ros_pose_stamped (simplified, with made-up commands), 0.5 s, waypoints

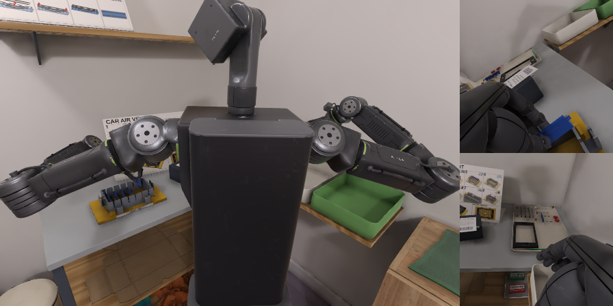R 324 -268 286, -11 51 -85, 98 18 -2, 81, tips 13 -10 103, 18 89 104, 3 90 105, -11 90 102, -24 88 86. L 349 366 106, -6 -29 -96, -64 75 -19, 1, tips 12 -32 105, 21 -46 106, 6 -46 105, -8 -34 53, -18 -34 48. Base. Camera -472 59 578, 92 -6 -40, -5 -100 4
right_pose: {position: {x: 0.3239, y: -0.2677, z: 0.2861}, orientation: {x: -0.618, y: -0.738, z: -0.167, w: 0.214}}
right_gripper: {position: 0.0806}
right_thumb: {thumb_x: 0.0126, thumb_y: -0.0103, thumb_z: 0.1033}
right_index: {index_x: 0.0177, index_y: 0.0890, index_z: 0.1043}
right_middle: {middle_x: 0.0033, middle_y: 0.0895, middle_z: 0.1053}
right_ring: {ring_x: -0.0105, ring_y: 0.0899, ring_z: 0.1022}
right_little: {little_x: -0.0236, little_y: 0.0879, little_z: 0.0857}
left_pose: {position: {x: 0.3491, y: 0.3658, z: 0.1061}, orientation: {x: 0.331, y: -0.932, z: 0.128, w: 0.078}}
left_gripper: {position: 0.0014}
left_thumb: {thumb_x: 0.0123, thumb_y: -0.0320, thumb_z: 0.1046}
left_index: {index_x: 0.0205, index_y: -0.0456, index_z: 0.1059}
left_middle: {middle_x: 0.0057, middle_y: -0.0462, middle_z: 0.1052}
left_ring: {ring_x: -0.0083, ring_y: -0.0343, ring_z: 0.0526}
left_little: {little_x: -0.0184, little_y: -0.0335, little_z: 0.0479}
base: {forward: 0.0000, left: 0.0000, turn_left: 0.000}

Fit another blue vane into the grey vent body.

right_pose: {position: {x: 0.3240, y: -0.2676, z: 0.2861}, orientation: {x: -0.618, y: -0.738, z: -0.167, w: 0.215}}
right_thumb: {thumb_x: 0.0125, thumb_y: -0.0103, thumb_z: 0.1033}
right_index: {index_x: 0.0178, index_y: 0.0890, index_z: 0.1043}
right_ring: {ring_x: -0.0106, ring_y: 0.0899, ring_z: 0.1022}
left_pose: {position: {x: 0.3417, y: 0.3773, z: 0.0904}, orientation: {x: 0.336, y: -0.937, z: 0.098, w: -0.011}}
left_gripper: {position: 0.0000}
left_thumb: {thumb_x: 0.0120, thumb_y: -0.0351, thumb_z: 0.1038}
left_index: {index_x: 0.0200, index_y: -0.0439, index_z: 0.1052}
left_middle: {middle_x: 0.0055, middle_y: -0.0442, middle_z: 0.1045}
left_little: {little_x: -0.0180, little_y: -0.0336, little_z: 0.0476}
base: {forward: 0.0001, left: -0.0001, turn_left: 0.000}
